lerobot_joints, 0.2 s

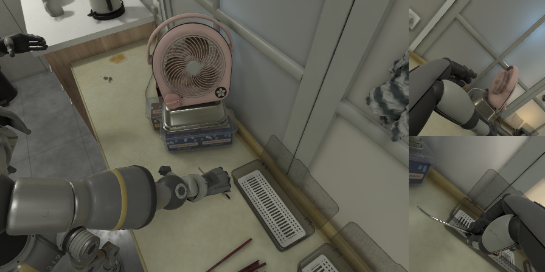R joints 66 125 -79 102 -115 -3 -124, 444 -679 108, 26 -7 -96, 82 -51 25, 0, tips 13 34 104, 20 41 105, 6 43 105, -8 34 53, -18 33 47. L joints 60 33 -9 144 76 -55 89, 517 27 323, -22 -98 -1, -98 22 -2, 81, tips 13 10 103, 18 -89 104, 3 -89 105, -11 -90 102, -24 -88 86. Torso joints 128. Camera 134 -831 745, 54 33 -77, 46 -89 -5
{"right_j1.pos": 66.3, "right_j2.pos": 125.4, "right_j3.pos": -79.1, "right_j4.pos": 102.1, "right_j5.pos": -114.8, "right_j6.pos": -3.0, "right_j7.pos": -124.2, "right_grip.pos": 0, "right_thumb_x.pos": 12.5, "right_thumb_y.pos": 33.7, "right_thumb_z.pos": 103.9, "right_index_x.pos": 19.9, "right_index_y.pos": 40.9, "right_index_z.pos": 105.2, "right_middle_x.pos": 5.7, "right_middle_y.pos": 43.0, "right_middle_z.pos": 104.6, "right_ring_x.pos": -8.2, "right_ring_y.pos": 34.1, "right_ring_z.pos": 52.8, "right_little_x.pos": -17.8, "right_little_y.pos": 33.0, "right_little_z.pos": 47.4, "left_j1.pos": 59.5, "left_j2.pos": 33.1, "left_j3.pos": -9.1, "left_j4.pos": 144.0, "left_j5.pos": 75.6, "left_j6.pos": -55.1, "left_j7.pos": 89.3, "left_grip.pos": 100, "left_thumb_x.pos": 12.6, "left_thumb_y.pos": 10.3, "left_thumb_z.pos": 103.3, "left_index_x.pos": 17.8, "left_index_y.pos": -89.0, "left_index_z.pos": 104.3, "left_middle_x.pos": 3.3, "left_middle_y.pos": -89.5, "left_middle_z.pos": 105.3, "left_ring_x.pos": -10.6, "left_ring_y.pos": -90.1, "left_ring_z.pos": 102.1, "left_little_x.pos": -23.6, "left_little_y.pos": -87.9, "left_little_z.pos": 85.7, "t1.pos": 127.6}

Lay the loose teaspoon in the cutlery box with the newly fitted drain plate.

{"right_j1.pos": 52.6, "right_j2.pos": 122.2, "right_j3.pos": -73.6, "right_j4.pos": 91.4, "right_j5.pos": -114.1, "right_j6.pos": -10.6, "right_j7.pos": -117.8, "right_grip.pos": 0, "right_thumb_x.pos": 12.7, "right_thumb_y.pos": 35.9, "right_thumb_z.pos": 103.3, "right_index_x.pos": 20.0, "right_index_y.pos": 39.9, "right_index_z.pos": 105.1, "right_middle_x.pos": 5.5, "right_middle_y.pos": 42.1, "right_middle_z.pos": 104.2, "right_ring_x.pos": -8.3, "right_ring_y.pos": 34.5, "right_ring_z.pos": 53.2, "right_little_x.pos": -17.6, "right_little_y.pos": 33.0, "right_little_z.pos": 47.4, "left_j1.pos": 59.6, "left_j2.pos": 33.1, "left_j3.pos": -9.1, "left_j4.pos": 144.0, "left_j5.pos": 75.6, "left_j6.pos": -55.1, "left_j7.pos": 89.4, "left_grip.pos": 100, "left_thumb_x.pos": 12.6, "left_thumb_y.pos": 10.3, "left_thumb_z.pos": 103.3, "left_index_x.pos": 17.8, "left_index_y.pos": -89.0, "left_index_z.pos": 104.3, "left_middle_x.pos": 3.3, "left_middle_y.pos": -89.5, "left_middle_z.pos": 105.3, "left_ring_x.pos": -10.6, "left_ring_y.pos": -90.1, "left_ring_z.pos": 102.1, "left_little_x.pos": -23.6, "left_little_y.pos": -87.9, "left_little_z.pos": 85.7, "t1.pos": 127.6}
